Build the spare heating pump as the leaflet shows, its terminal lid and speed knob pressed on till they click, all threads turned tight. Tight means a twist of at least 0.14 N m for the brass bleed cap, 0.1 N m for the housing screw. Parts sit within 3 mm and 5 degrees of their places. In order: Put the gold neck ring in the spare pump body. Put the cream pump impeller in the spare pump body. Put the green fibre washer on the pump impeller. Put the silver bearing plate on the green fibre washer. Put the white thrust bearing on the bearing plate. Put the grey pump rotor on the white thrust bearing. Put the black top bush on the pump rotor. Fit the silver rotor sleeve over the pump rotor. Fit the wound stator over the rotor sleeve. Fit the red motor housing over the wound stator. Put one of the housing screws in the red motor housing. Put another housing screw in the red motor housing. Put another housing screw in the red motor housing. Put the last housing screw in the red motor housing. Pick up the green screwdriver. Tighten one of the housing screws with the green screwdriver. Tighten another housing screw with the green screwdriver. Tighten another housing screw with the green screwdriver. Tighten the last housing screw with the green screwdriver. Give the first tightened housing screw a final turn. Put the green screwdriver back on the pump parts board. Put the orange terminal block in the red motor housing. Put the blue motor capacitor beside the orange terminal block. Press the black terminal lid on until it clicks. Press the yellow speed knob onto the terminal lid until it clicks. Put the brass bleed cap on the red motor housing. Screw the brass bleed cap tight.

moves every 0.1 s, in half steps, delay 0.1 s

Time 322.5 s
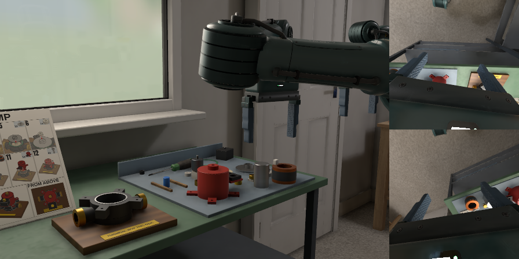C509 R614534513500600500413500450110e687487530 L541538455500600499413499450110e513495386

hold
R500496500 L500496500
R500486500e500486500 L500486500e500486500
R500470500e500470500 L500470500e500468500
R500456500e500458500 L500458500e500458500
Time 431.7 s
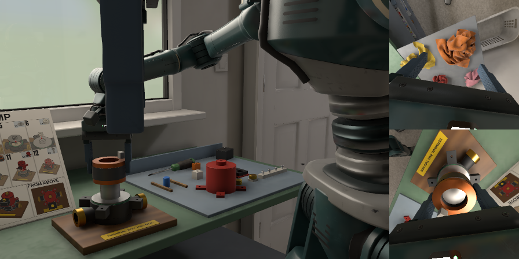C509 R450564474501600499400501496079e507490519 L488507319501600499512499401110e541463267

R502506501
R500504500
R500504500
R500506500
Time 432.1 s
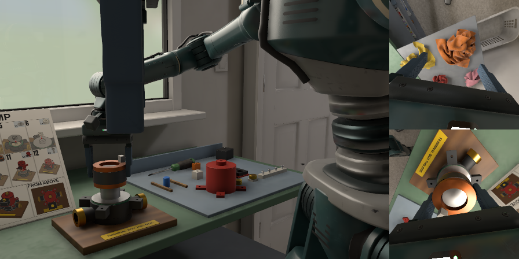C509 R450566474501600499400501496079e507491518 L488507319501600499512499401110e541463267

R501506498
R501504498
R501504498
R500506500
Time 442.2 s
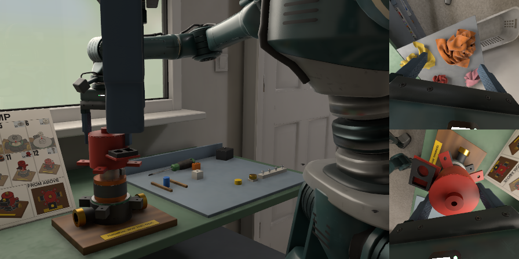C509 R450546474501600500402501520092e508485521 L488507319500600499512499401110e541463267

R501498498
R501502498
R500506500
R500508500
R500508500
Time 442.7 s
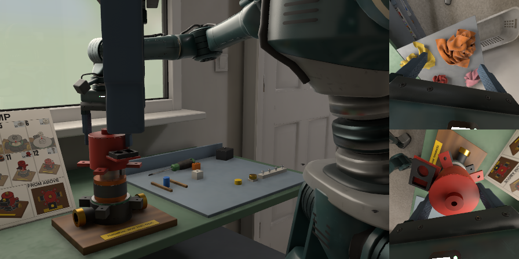C509 R450547474501600500402501520092e508485521 L488507319501600499512499401110e541463267

R500508500
R500508500
R500508500
R500508500
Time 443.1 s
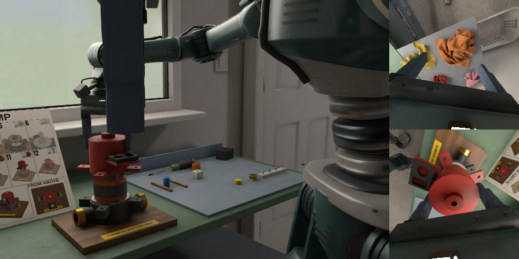C509 R450549474501600500402501520092e508486521 L488507319501600499512499401110e541463267

R501508498
R501508498
R501508498
R500508500
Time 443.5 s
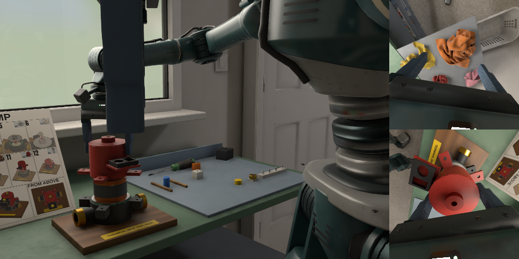C509 R450552474501600500402501520092e508487520 L488507319501600499512499401110e541463267

R500508500
R500508500
R500508500
R500508500
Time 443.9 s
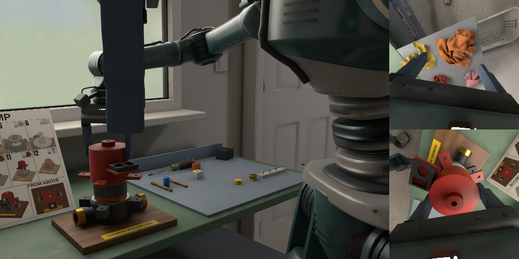C509 R450554474501600500402501520092e508488520 L488507319501600499512499401110e541463267

R502508501
R502506501
R500506500
R500508497
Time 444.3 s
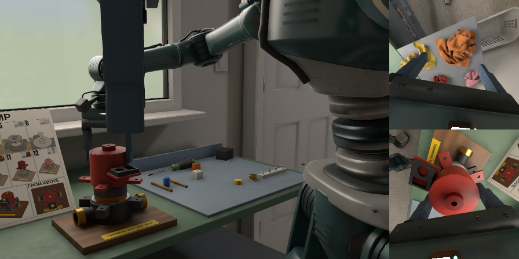C509 R450557474501600500402501520092e508488520 L488507319501600499512499401110e541463267

R501508498
R500508500
R500508500
R501508498
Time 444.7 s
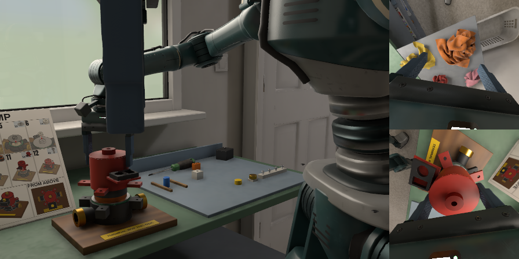C509 R450559474501600500402501520092e508489519 L488507319501600499512499401110e541463267

R501508498
R500508500
R500508500
R500508500
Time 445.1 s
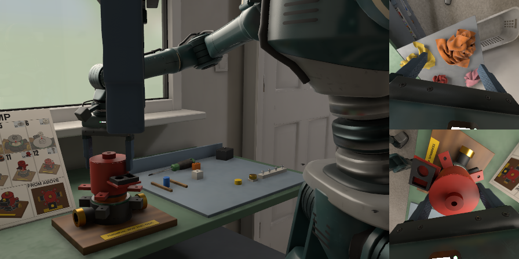C509 R450562474501600500402501520092e508490519 L488507319501600499512499401110e541463267

R500508500
R500506500
R501504498
hold
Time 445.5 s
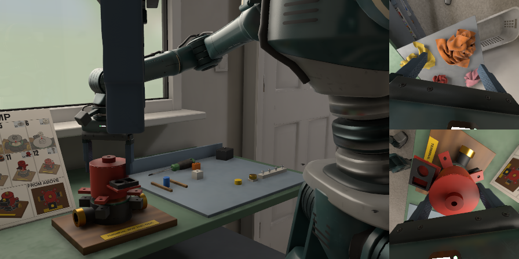C509 R449564474501600500402501520092e508491519 L488507319501600499512499401110e541463267

hold
hold
R502498501
R502502501
R500506500
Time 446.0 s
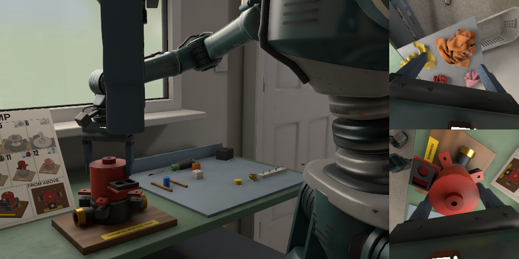C509 R450565474501600500402501520092e508491519 L488507319501600499512499401110e541463267

R500506500
R500504500
hold
hold
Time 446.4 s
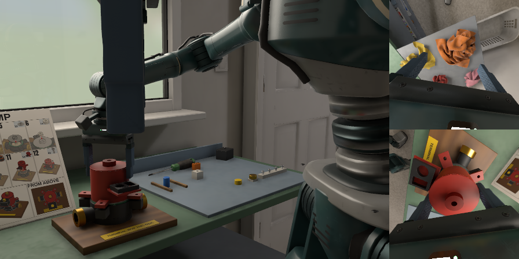C509 R450566474501600500402501520092e508492518 L488507319500600500512499401110e541463267

hold
hold
Re510520497
Re515536493
Re516540492
